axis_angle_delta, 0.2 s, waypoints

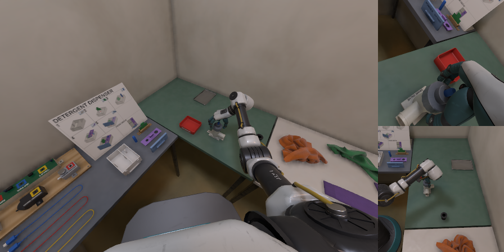R 547 -287 97, 0 0 -100, 33 94 0, 65, tips 15 7 124, 24 86 126, 7 87 125, -10 40 66, -21 39 59. Base. Camera 72 -17 719, 63 -11 -77, -17 -98 0

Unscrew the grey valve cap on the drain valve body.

position: -0.1 0.0 0.0; rotation: 0.00 0.00 -1.00 25.0; gripper: 6.5; thumb: 0.0 0.0 0.0; index: 0.0 0.0 0.0; little: 0.1 0.0 0.0
base: 0.0 0.0 0.0
